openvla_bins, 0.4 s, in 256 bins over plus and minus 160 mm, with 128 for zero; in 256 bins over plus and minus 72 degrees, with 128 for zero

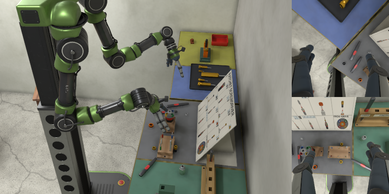R 99 110 1697, 54 67 50, -4 62 -78, 126, tips 0 -75 146, 12 73 147, -12 73 147. L 183 -170 2104, 16 75 64, 46 52 -72, 126, tips 0 75 145, 12 -74 147, -12 -74 147. Base. Camera 2223, -2 -78 -62

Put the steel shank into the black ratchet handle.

135 149 136 133 121 147 195 128 141 128 128 115 128 128 115 128 128 128 128 128 128 128 255 128 128 128 128 128 128 128 128 128 128 128 128
